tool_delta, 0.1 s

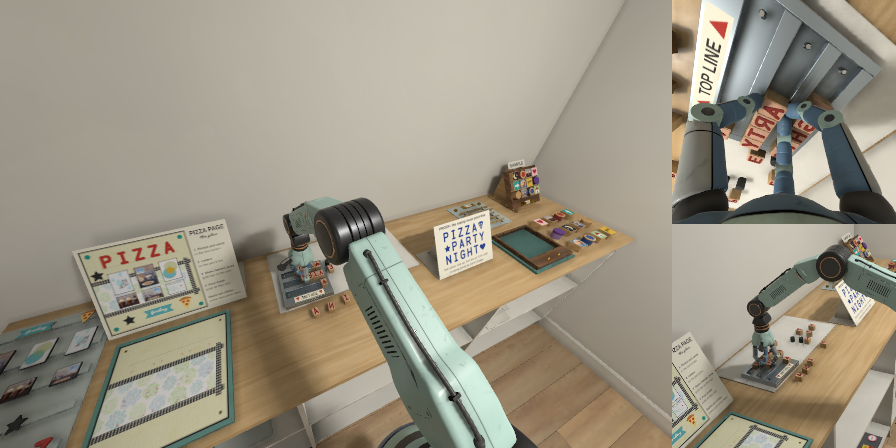R -126 691 564, -1 100 -1, -35 1 94, 20, tips 0 -34 146, 8 5 146, -8 5 146. Base. Camera 736, 0 62 79, 100 0 0

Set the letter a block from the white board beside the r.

R500500500500500500517t500485500i507504499m493504499
